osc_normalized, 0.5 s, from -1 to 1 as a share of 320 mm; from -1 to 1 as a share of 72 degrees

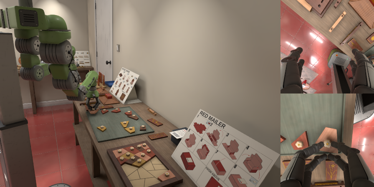R 463 140 52, 0 0 -100, -93 37 0, 16, tips 18 -15 146, 18 17 147, -18 8 144, -18 -8 144. L 459 463 209, -1 0 -100, 34 -94 0, 126, tips 18 74 147, 18 -74 147, -18 -74 147, -18 74 147. Base. Camera -284 -1114 640, 68 67 -30, 71 -70 4

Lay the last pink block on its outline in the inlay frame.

[-0.102, -0.317, 0.062, -0.001, 0.000, -0.279, 0.98, 0.000, 0.000, 0.000, 0.000, 0.000, 0.000, 0.000, 0.000, 0.000, 0.000, 0.000, 0.000, 0.000, -0.001, 0.000, 0.000, 0.000, 0.000, -1.00, 0.000, 0.000, 0.000, 0.000, 0.000, 0.000, 0.000, 0.000, 0.000, 0.000, 0.000, 0.000, 0.000, 0.000, 0.000]
